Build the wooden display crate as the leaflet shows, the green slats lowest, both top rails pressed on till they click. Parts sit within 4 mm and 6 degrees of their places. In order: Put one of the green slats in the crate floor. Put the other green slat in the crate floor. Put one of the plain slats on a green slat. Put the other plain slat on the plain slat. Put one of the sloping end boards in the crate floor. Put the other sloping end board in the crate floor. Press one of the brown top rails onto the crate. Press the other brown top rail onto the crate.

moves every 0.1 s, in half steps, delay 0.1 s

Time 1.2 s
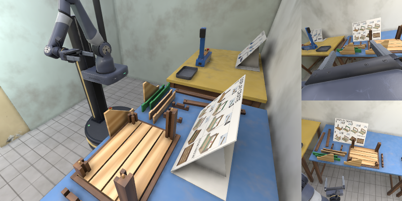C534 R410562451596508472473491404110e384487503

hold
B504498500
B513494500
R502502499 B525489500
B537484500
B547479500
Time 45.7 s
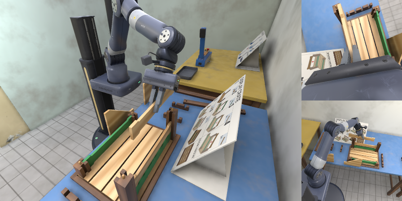C534 R502576338473585454414500550009e473501436

R487516408500498500500
R493530444
R497532477
R501524494
R500514500
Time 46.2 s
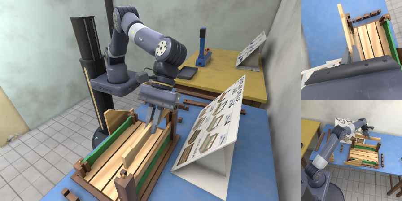C534 R499581322473585454413499550009e475515422

R500506503
hold
hold
R500498500
hold
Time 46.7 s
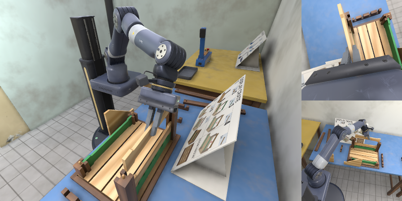C534 R499582322473585454413499550009e475515421

R500502500
R498508504499500498500
R499514506
R498514504
R498516501
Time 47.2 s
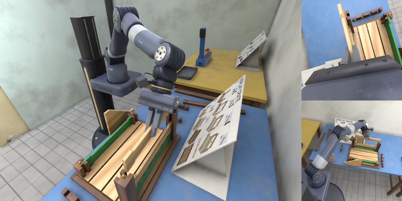C534 R499584322474585454413500550009e475515422

R500512500
R500510500
R498508501
R494508499
R497506497
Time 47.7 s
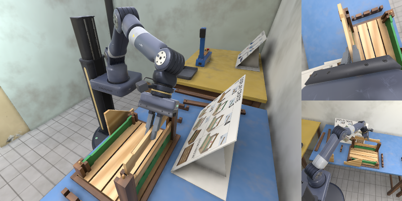C534 R499587322474585454413500550009e475516421

R500504497
R500502500
R498502501497500500500
R498502501
R500500503498500501500
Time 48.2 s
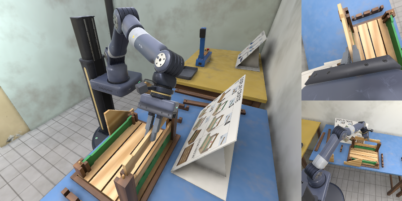C534 R499588322474584453413501550009e475516421

R501500502
hold
hold
R498504501
R500512503
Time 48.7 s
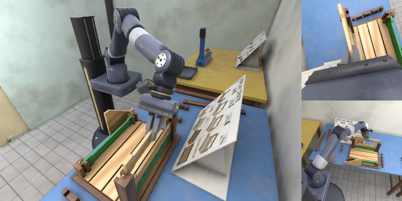C534 R499588322473584453413500550009e475516421

R501526502
R500536500
R500542500
R500540500
R501528502
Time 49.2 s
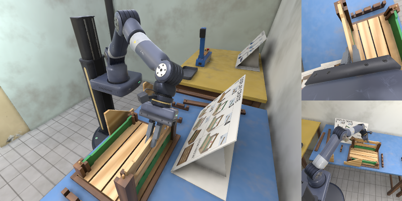C534 R499596322473584453413500550009e476518420

R501516502
R500508500
R500504500
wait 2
R501500502500500500517
hold
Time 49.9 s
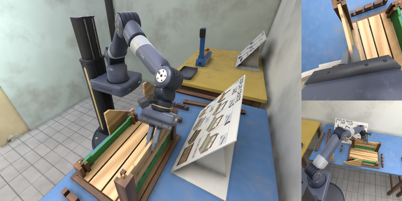C534 R499599322473584452413500550009e477520419

hold
hold
hold
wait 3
R498474501
R497444503
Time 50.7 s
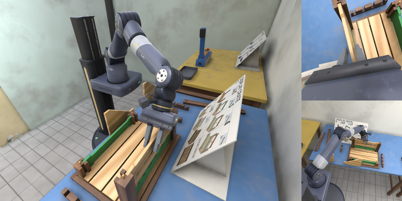C534 R499599322473584453413500550026e477520419

R499414514
R501404533503502503504
R503426573504502505500
R502464607504502505500
R500484624504502505500
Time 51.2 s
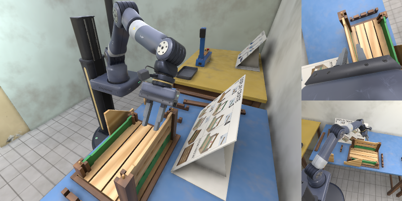C534 R499580330471584454414498550030e474509428

R499494628505502503500
R498498631
R498502631503502503500
R498506631
R497510632
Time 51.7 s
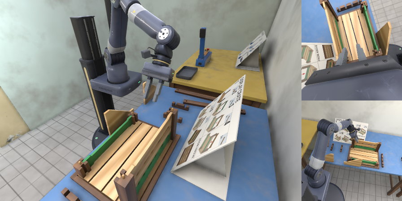C534 R499577364469584456414495551030e469492449

R497512632503500500500
R497514629
R497518629
R497520629503500497500
R497522629502500496500
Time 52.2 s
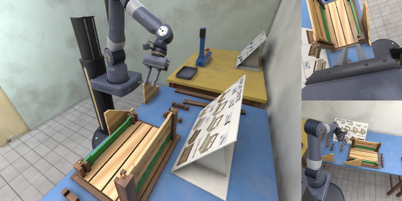C534 R498580398468584456414494551030e462483468

R497526626500500497500
R499532625499500496500
R501538621498500494500
R502546610499500493500
R503554598501498494500
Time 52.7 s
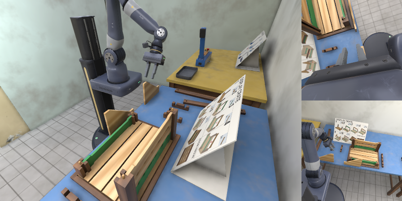C534 R498587432472585455414498550030e455480480

R502548563
R501540533
R502524512
hold
R500502500
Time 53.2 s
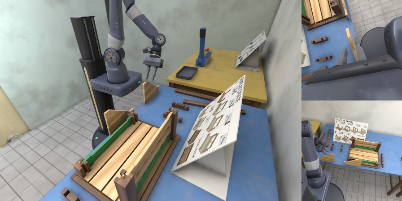C534 R498598447474585454413500550030e461481482

R500502500
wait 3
R499502498
hold
hold
R500502500
hold
R500510500
R501528502
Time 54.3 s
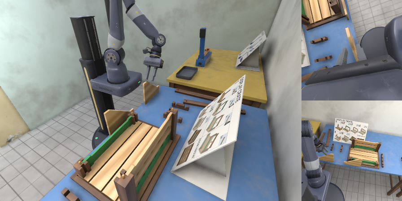C534 R498598447474585455413500550030e461482482

R500546503
R500558503
R501560502
R501556502
R498544501500500500494
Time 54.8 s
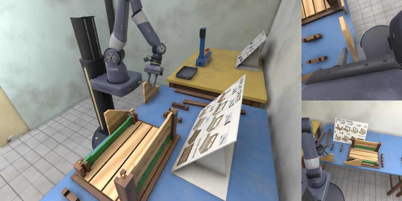C534 R498612448474585455413500550030e474485480

R498528501
R500516500
hold
hold
R500500500502500499476
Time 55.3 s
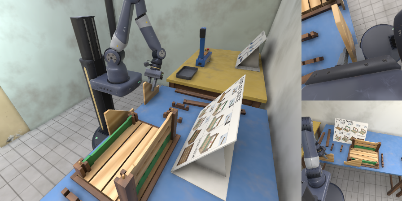C534 R498617448474585455413500550024e482489479

hold
R500500500500500500500
hold
hold
R499502498
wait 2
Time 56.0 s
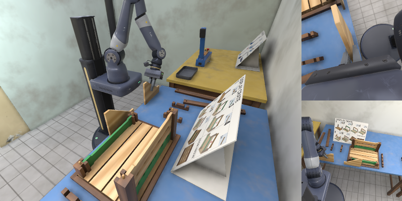C534 R498617448474586455413500550010e481489479

hold
R497488500500510500500
R496474498500524500500
R496466493500542500500
R494464487500558500500
R494464479498566501500
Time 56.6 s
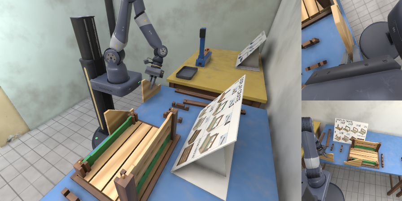C534 R498612447467586460423500564009e478487478

R495464475498568501500
R496466473500568500500
R497466471500568500500
R497466468500568500500
R499466470500566500500
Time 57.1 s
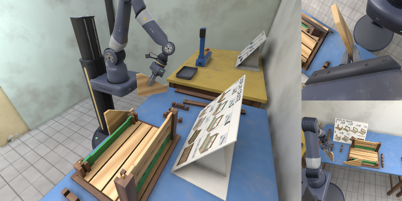C534 R497603440450586488476500597009e476488470

R499466467500566500500
R501468466501566502500
R502468465501566502500
R505468465498566501500
R505468462498568501500
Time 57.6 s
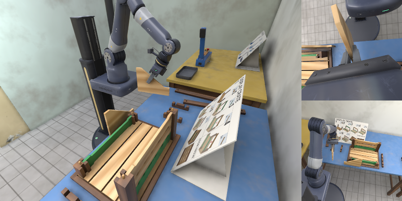C534 R497593431452585520538499593009e473489460

R505470462500566500500
R507470461500566500500
R507472461500566500500
R507472458500566500500
R507472458500566500500
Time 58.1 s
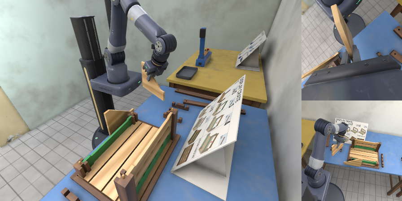C534 R499585421473585545585500552009e469491451

R509472457500566500500
R509472457500566500500
R510474456500566500500
R510476453500568500500
R509476451500568500500
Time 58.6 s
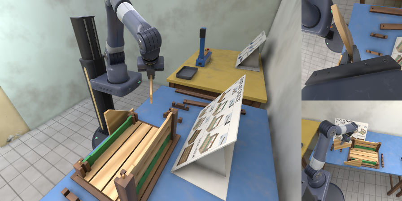C534 R501577409504585552600500492009e462491446

R508476452498566501500
R508478452498566501500
R508478452499568498500
R506480451499568498500
R506482451498568501500
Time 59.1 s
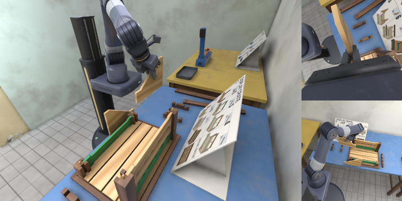C534 R504570395535585539575500434009e455490446

R506484451498566501500
R504486451500566500500
R502488452500566500500
R502492455498566501500
R501494458498568501500
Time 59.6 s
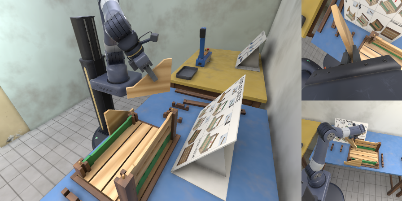C534 R505566382551585512521500402009e451487451

R500500462500568500500
R498506466500564500500
R497512474498558501500
R497512484498544501500
R499512493500528500500
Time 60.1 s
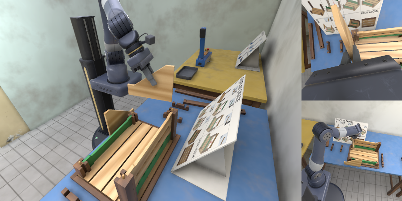C534 R505567372548586481462500407009e451484457

R499510496500514500500
R497510500
R498506501
hold
hold
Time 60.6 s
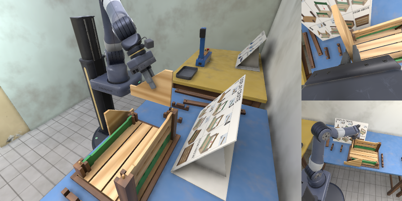C534 R505569371545586474450500413009e451484458

R498508501
R497514503
R497516503
R498516501
R498514501
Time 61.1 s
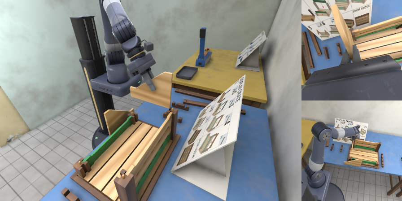C534 R505572371545586474450500413009e451484457

R500510503
R500506500
R500506497
R500506497
R502504499
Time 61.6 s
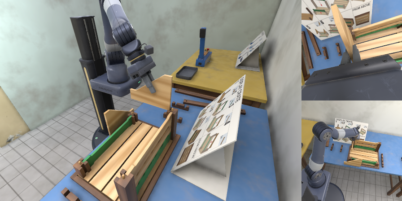C534 R505574371545586474450500413009e452485456

hold
R501500502
hold
hold
R500506500
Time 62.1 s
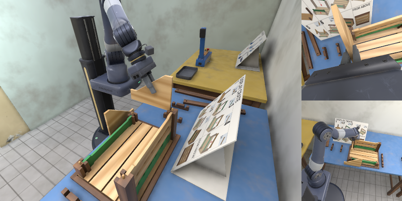C534 R505574371545586474450500413009e452485456

R502516499
R500532500
R500544500
R500554500
R500556500
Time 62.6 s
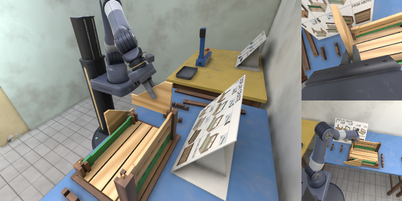C534 R505582371545586474450500413009e453486453

R500556503
R498550501
R498540501
R500528500
R500520500
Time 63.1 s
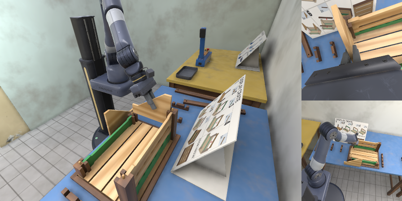C534 R505595371545586474450500413009e455489446

R503516500
R503514500
R501510502
R500508500
R500506497
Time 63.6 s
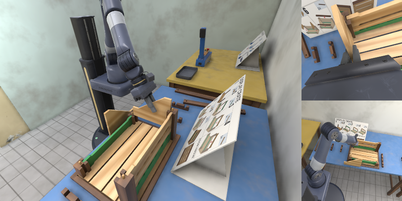C534 R505598371545585474450500413009e456491444

R499506498
R500504500
R500502503
hold
hold
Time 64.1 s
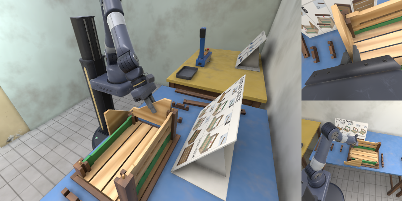C534 R505599371545586474450500413009e457491443

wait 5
R498504501
R498512501
R498526501
R500536503
R500542503
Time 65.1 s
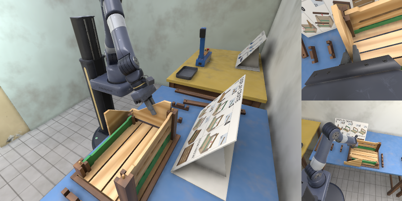C534 R505603371545586474450500413009e457492442

R498540501
R500530500
R501516502
R500506503
hold
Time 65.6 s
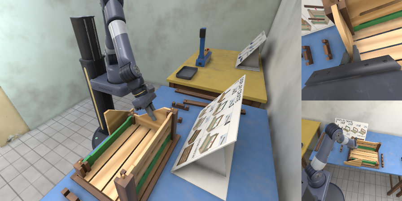C534 R505611371545586474450500413009e459496437

hold
R500502500500500500517
hold
hold
hold
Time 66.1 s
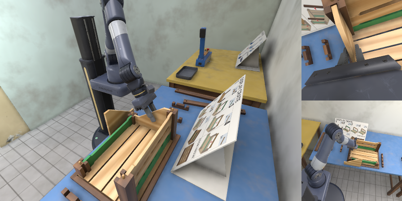C534 R505611371545586474450500414026e459496437

hold
hold
R498474501
R498442501
R500410500500498500500
R500398500497494503504
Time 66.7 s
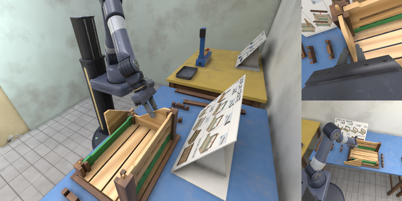C534 R505602371545586474450500413026e458493441

R494422499483476511500
R490458500470456520500
R488480502463446525500
R484486503465446526500
R481488502466448528500
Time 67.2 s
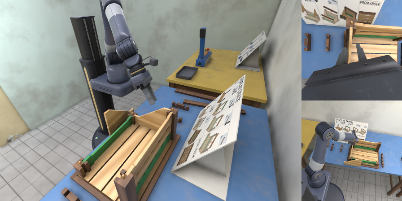C534 R503587371541585469482474405030e454487452

R480492504466446528500
R480494504467446529500
R477496503468448531500
R477494503470448532500
R477498506472448536500
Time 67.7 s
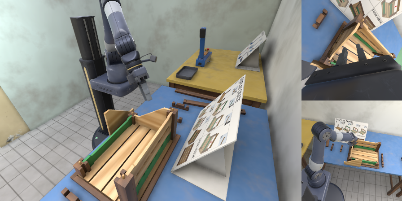C534 R497585372535585461538449423030e452484457

R475498505472448536500
R475500505474450537500
R474500506475448539500
R474500506478448539500
R474502506480450539500
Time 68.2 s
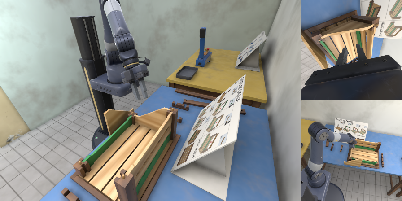C534 R490584373527585454583456467030e450483462

R475502505480450539500
R474502506480448542500
R474504506483448542500
R474504506487450544500
R473504504487450544500
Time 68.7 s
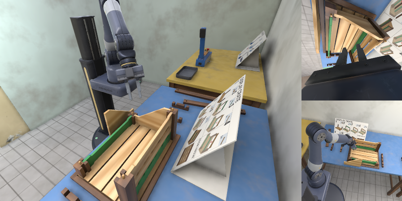C534 R484585375517585450598490517030e449482465

R474504506488448546500
R472506507491450546500
R472506507494450546500
R474508506495450545500
R474508506495450545500
